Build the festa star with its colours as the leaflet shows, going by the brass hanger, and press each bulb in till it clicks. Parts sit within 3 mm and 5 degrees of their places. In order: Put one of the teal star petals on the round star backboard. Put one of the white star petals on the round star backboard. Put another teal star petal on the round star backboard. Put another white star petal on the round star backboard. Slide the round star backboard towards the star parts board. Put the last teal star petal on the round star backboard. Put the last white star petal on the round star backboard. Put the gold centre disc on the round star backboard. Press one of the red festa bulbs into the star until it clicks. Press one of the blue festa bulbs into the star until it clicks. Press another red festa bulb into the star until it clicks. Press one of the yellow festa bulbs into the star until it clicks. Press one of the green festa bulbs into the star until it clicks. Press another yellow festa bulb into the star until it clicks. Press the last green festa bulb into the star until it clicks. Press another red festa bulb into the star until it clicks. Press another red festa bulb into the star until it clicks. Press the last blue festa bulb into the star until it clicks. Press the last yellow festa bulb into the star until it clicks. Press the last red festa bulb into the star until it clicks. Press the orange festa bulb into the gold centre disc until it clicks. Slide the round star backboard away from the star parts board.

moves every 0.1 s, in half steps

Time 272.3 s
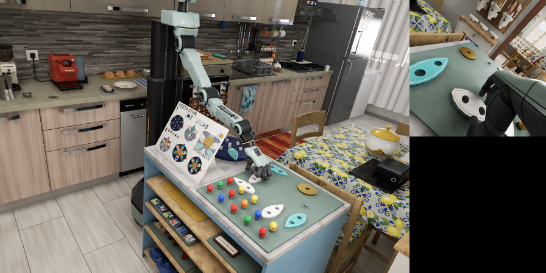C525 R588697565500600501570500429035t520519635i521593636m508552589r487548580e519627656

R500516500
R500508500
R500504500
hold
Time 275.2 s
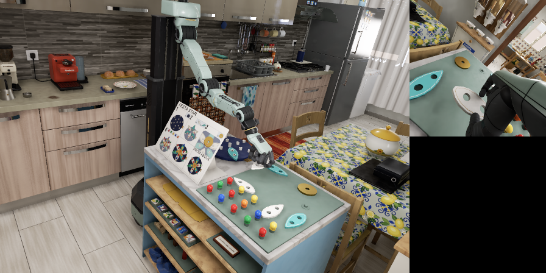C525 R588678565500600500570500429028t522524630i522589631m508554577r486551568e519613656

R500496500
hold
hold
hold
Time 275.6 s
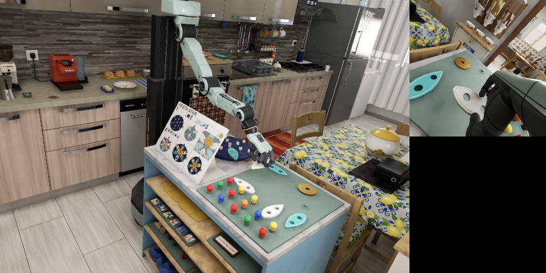C525 R588678565500600500570500429028t522524630i522589631m508554577r486551568e519612656

R500498510500492500500
R500498520500484500500
R496498528500478500500
R495500532500472500500
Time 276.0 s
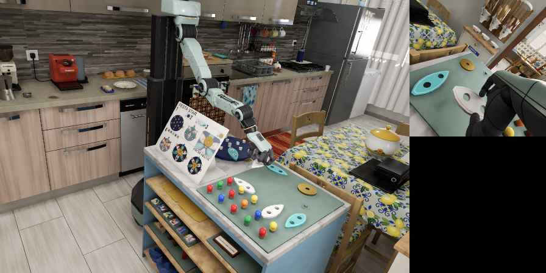C525 R587677569500600500577500437028t522524630i522589631m508554577r486551568e517615658

R497500536500468500500
R498500542500466500500
R497500543501464498500
R497500543503464500500
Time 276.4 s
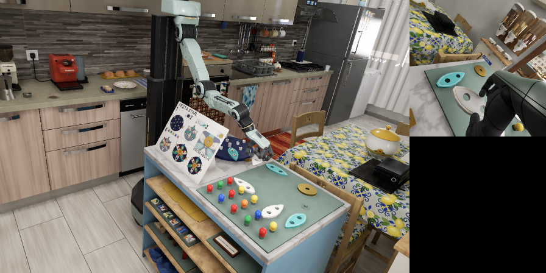C525 R587677578500600499591499459028t522524630i522589631m508554577r486551568e514619661

R497498543502464501500
R497500543502464501500
R497502543503464500500
R498500542503464500500
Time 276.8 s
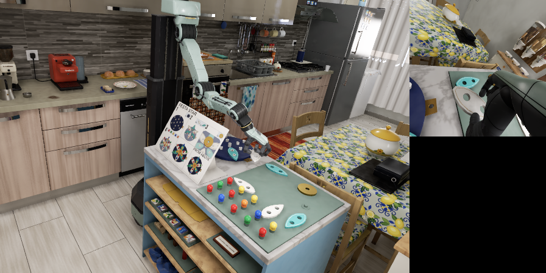C525 R586677587500600499599500485028t522524630i522589631m508554577r486551568e513621662

R497498543502464501500
R497498543502464501500
R497500543503464500500
R497500543503464500500
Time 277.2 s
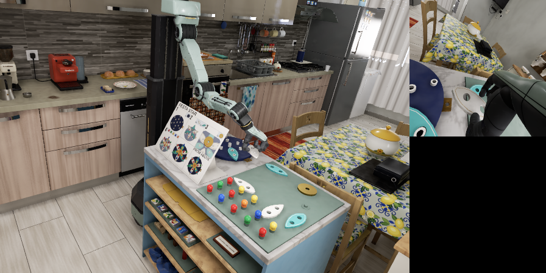C525 R585677597500600499599500513028t522524630i522589631m508554577r486551568e513622663

R498500542502464501500
R498500542502464501500
R497500543503464500500
R498500544503464500500
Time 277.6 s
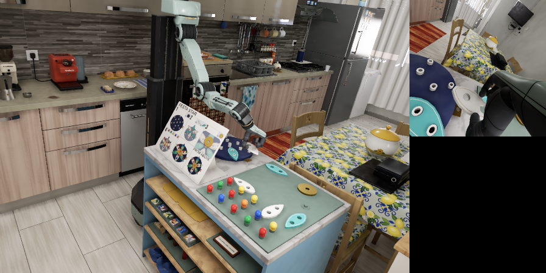C525 R584677606500600500592500540028t522524630i522589631m508554577r486551568e514622663

R497498543502464501500
R497498543502464501500
R498500542502464501500
R498502542500464500500
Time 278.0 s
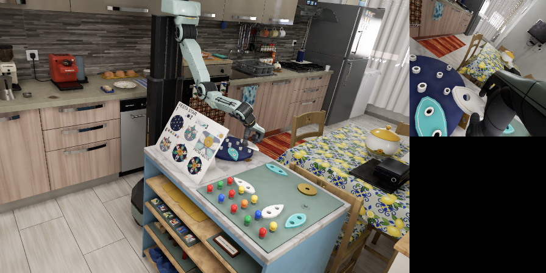C525 R584677616500600500577500564028t522524630i522589631m508554577r486551568e517622664

R497504543500464500500
R497506543502464501500
R498508542502466501500
R496512540502466501500
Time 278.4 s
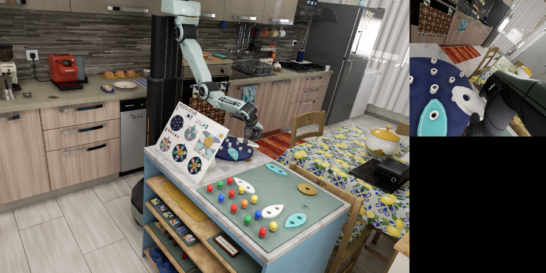C525 R583679625501600499556500583028t522524630i522589631m508554577r486551568e520622667

R496518538502468501500
R497522533502474501500
R498532522502482501500
R500540510500490500500
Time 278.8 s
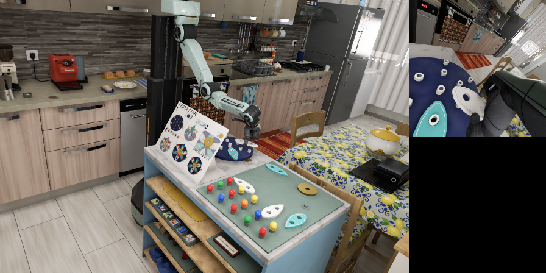C525 R582684632500600500538500592028t522524630i522589631m508554577r486551568e522622669

R500534503
R499522502
R500510500
hold
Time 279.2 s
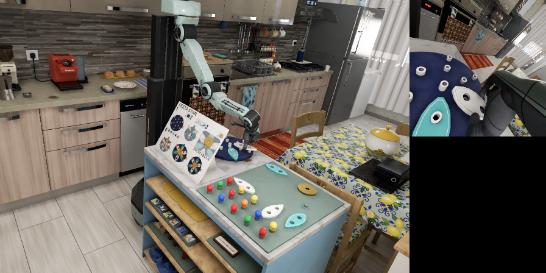C525 R582690633500600500537500593028t522524630i522589631m508554577r486551568e523622669

hold
hold
hold
R502502497503498500500
R504506495504496501500
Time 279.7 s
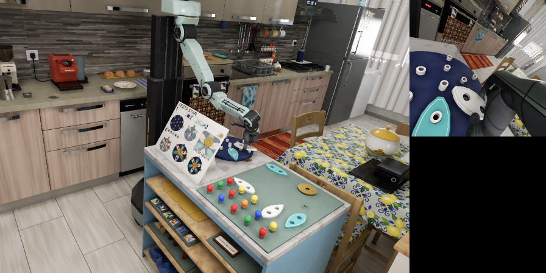C525 R583690632501600501536499593028t522524630i522589631m508554577r486551568e523621668

R502506497
R500508500
R499508502
R499506502
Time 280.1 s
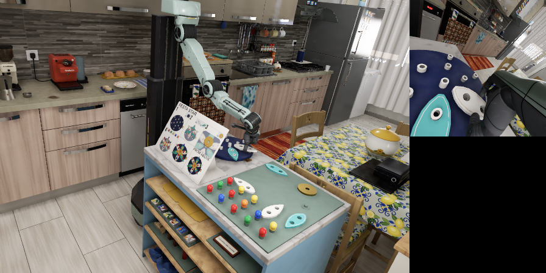C525 R583692632500600502535498593028t522524630i522589631m508554577r486551568e525618666

R500504500
hold
hold
hold
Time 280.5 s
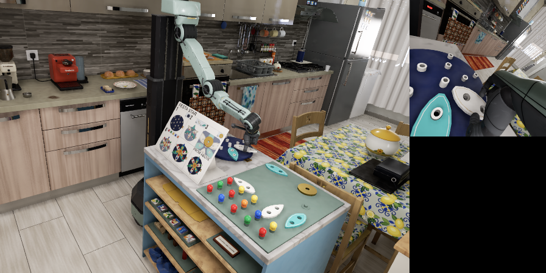C525 R583692632500600502536498593028t522524630i522589631m508554577r486551568e525618666

R500504500
R500510500
R500510500
R500508500
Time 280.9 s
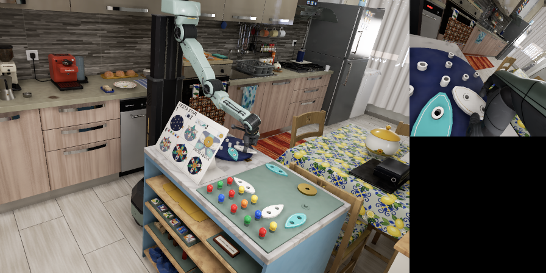C525 R583694632500600502535498593028t522524630i522589631m508554577r486551568e525617666

hold
hold
hold
R500498500t500504499i501495498
R500496500t500499500i500499500
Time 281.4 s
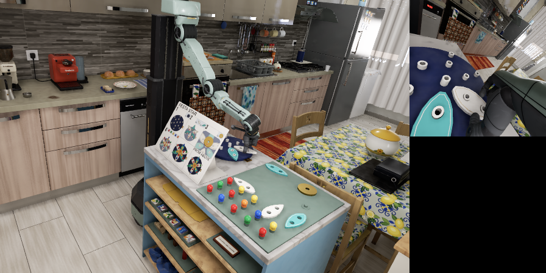C525 R583694632500600502535498593028t522524630i522589631m508554577r486551568e525617666

R500494500i500501501
R500492500t500499500i500501502
R500488500t500498501i499503504m500500501r500499501
R499484502t498497504i499504506m500499506r500498506
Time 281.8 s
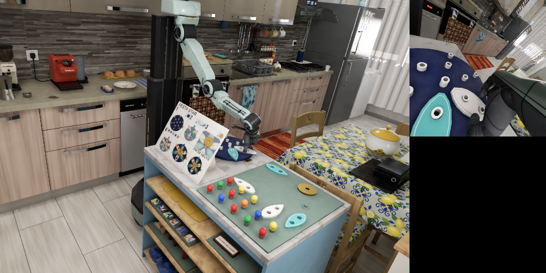C525 R583693632500600502536498593031t522522630i522590634m508554577r487551568e525618666

R500474500502502501500i499503503m500500507r500499506
R501464498502504501500i500501500m500500507r500499507
R505458494500512500500t500499502m500500507r500499506
R507462491502522501500
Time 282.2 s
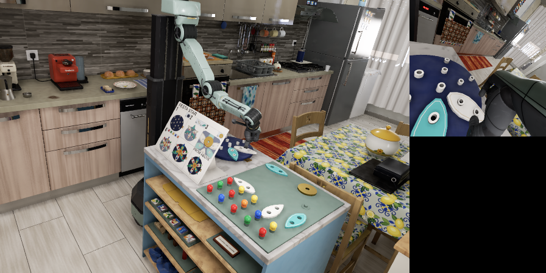C525 R583685631500600502540498592034t520520634i521593636m508553586r487549577e523620667

R510464487503530502500
R512468484503534502500m500500501r500500501
R515470484502536501500
R514474486500534503500m500500501
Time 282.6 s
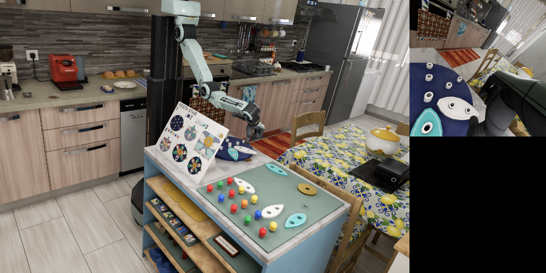C525 R586678628499600504562498579035t520519635i521593636m508553589r487548579e521622668

R506484492502520501500
R501496498500506500500
hold
R500500500
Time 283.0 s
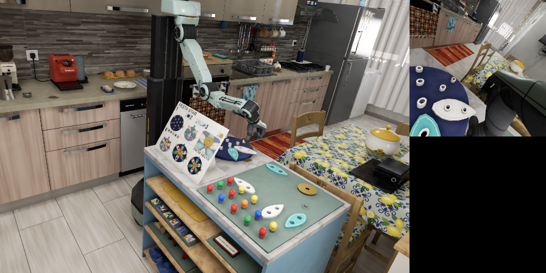C525 R587676627498600504569498573035t520519635i521593636m508553590r487548579e520623668

R501498498500502500500
R505490494502516501500
R510480487502530501500
R512476484502536501500
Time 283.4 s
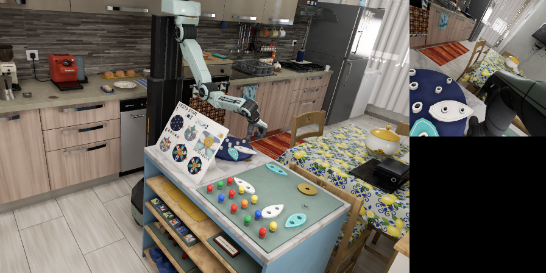C525 R588673626498600505577498564035t520519635i521593636m508553590r487549579e519624669

R514476483502536501500
R514478483502536501500
R512480484503536502500
R512480484504536501500
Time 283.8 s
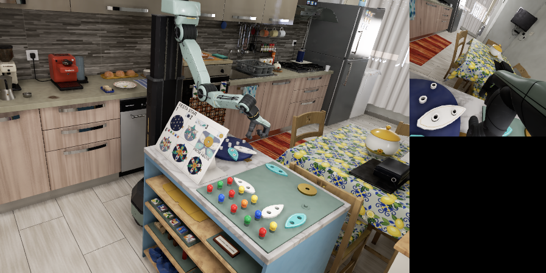C525 R591668622498600508592499540035t520519635i521593636m508553590r487548579e517626670

R512480484503536500500
R512480484502536501500
R514480486502536501500
R514482486503536500500
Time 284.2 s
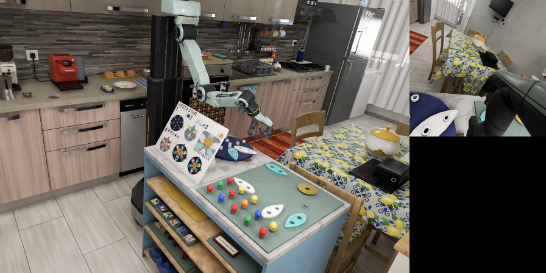C525 R594664619500599511599499512035t520519635i521593636m508553590r487548579e516628672

R512482484503536500500
R512480484501534498500
R511482486501534498500
R511484486503536500500
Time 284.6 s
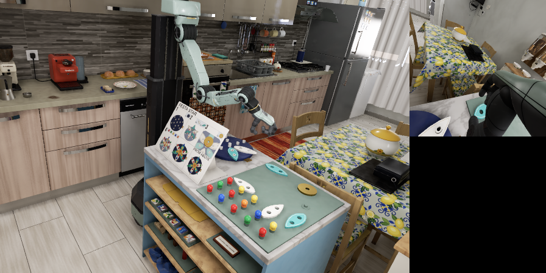C525 R597660615504599512599498484035t520519635i521593636m508553590r487548579e516630674

R512482484503536500500
R512482484503536500500
R512482484503536500500
R512482484501536498500
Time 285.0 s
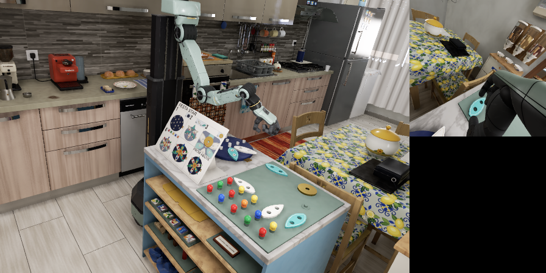C525 R600656612508599514590499457035t520519635i521593636m508553590r487548579e517631676

R511482486501536498500
R511484486501536498500
R514484486501536498500
R514484486501536498500
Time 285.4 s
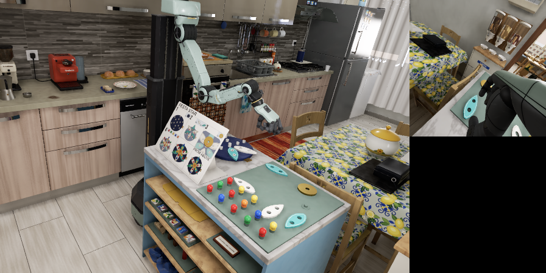C525 R603652608513598513575499433035t520519635i521593636m508553590r487548579e519631678

R511482486501536498500
R511482486501534498500
R511484486501534498500
R513484487501536498500
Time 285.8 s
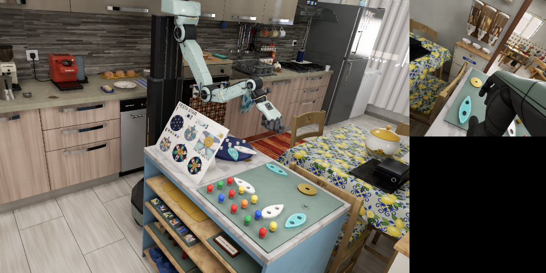C525 R606648605518598510554499416035t520519635i521593636m508553590r487548579e522629679

R513486487501536498500
R512484484500536497500
R512482484500536497500
R513484487501536498500
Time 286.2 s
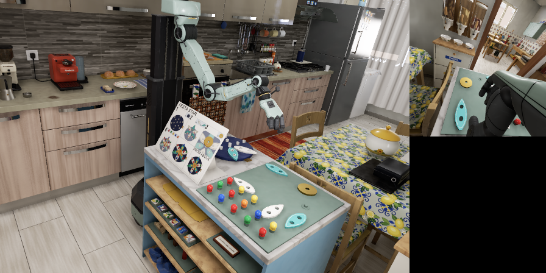C525 R609644601522597506528499404035t520519635i521593636m508553590r487548579e527627679

R513486487500536500500
R513484487498536499500
R513484487500536497500
R513484487500536497500
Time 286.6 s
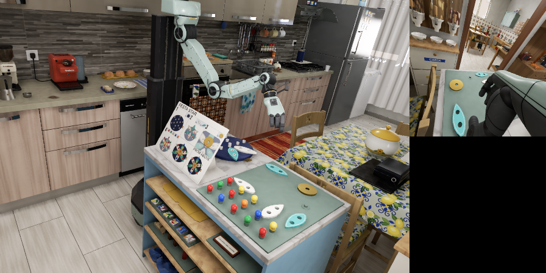C525 R612641598525597500499500400035t520519635i521593636m508553590r487548579e533622679

R513484487500536497500
R513484487498536499500
R513484487498536499500
R516484487500534497500
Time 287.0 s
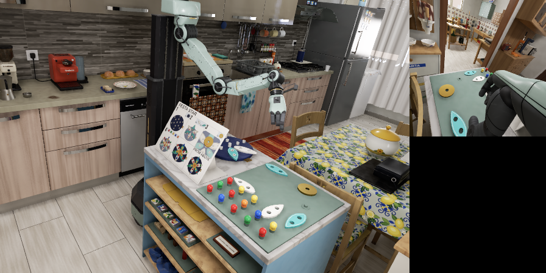C525 R615637595526596492471500404035t520519635i521593636m508553590r487548579e541614678

R514484486500536497500
R513484487497536498500
R513484487497534498500
R511486489498532499500
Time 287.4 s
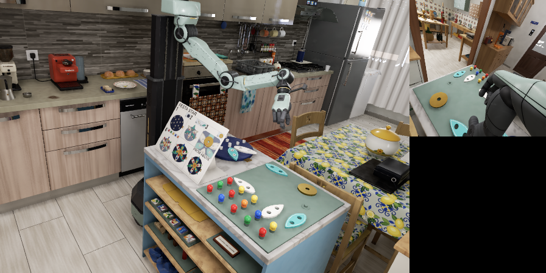C525 R617634591525596484446500416035t520519635i521593636m508553590r487549579e548603677

R511488489498530499500
R510490490498524499500
R508490493498518499500
R504492495500512500500
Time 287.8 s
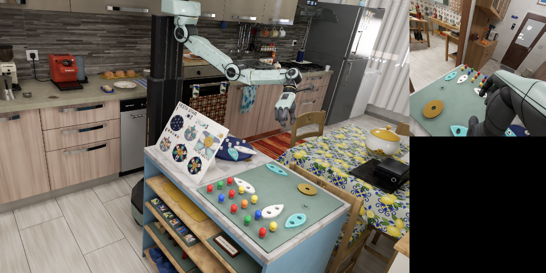C525 R620632589522595479431500428035t520519635i521593636m508553590r487549579e555590674

R501494498500508500500
hold
R500500500500502500500
hold
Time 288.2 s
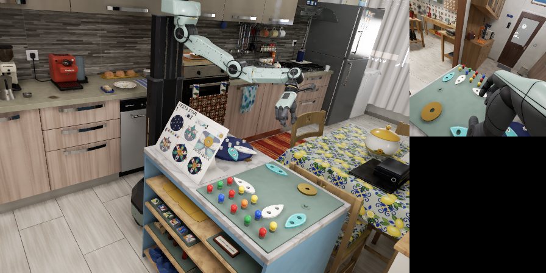C525 R620631588521595478428500430035t520519635i521593636m508553590r487548579e556586674

hold
R500500500
R500504500
R500514500e500514500
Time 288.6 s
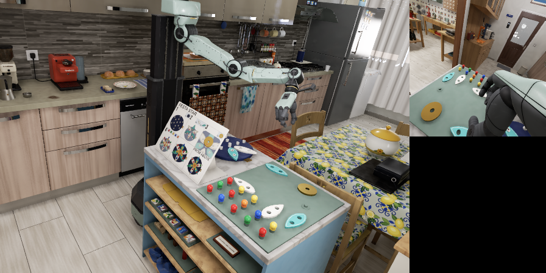C525 R620632588521595478428500431035t520519635i521593636m508553590r487548579e556586674

R500524500e500528500
R500532500e500536500
R500536500e500540500
R500546500e500544500
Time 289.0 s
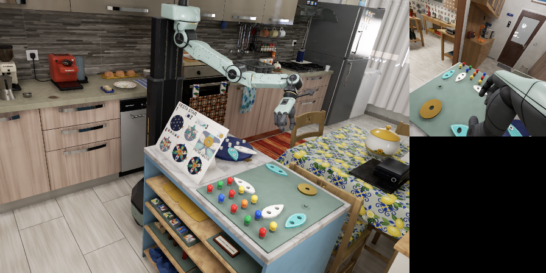C525 R620640588521595478428500430035t520519635i521593636m508553590r487548579e556593674

R500554500e500546500
R500552500e499546502
R500548500e499544502
R500544500e500542500
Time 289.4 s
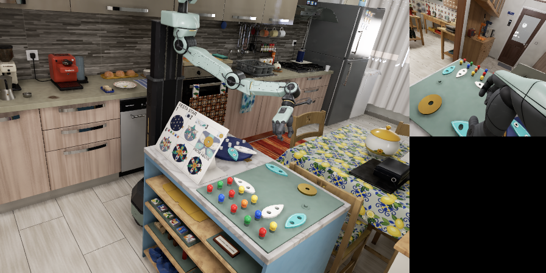C525 R620651588521595478428500430035t520519635i521593636m508553590r487549579e556603674

R500542500e500544500
R500540500e500544500
R500542500e500544500
R500542500e500544500
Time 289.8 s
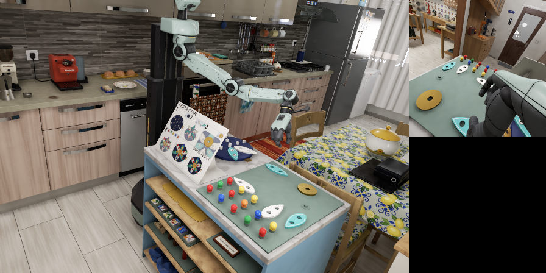C525 R620661588521595478428500430035t520519635i521593636m508553590r487548579e556613674

R500542500e500546500
R500542500e500546500
R500546500e498546499
R500546500e500544500
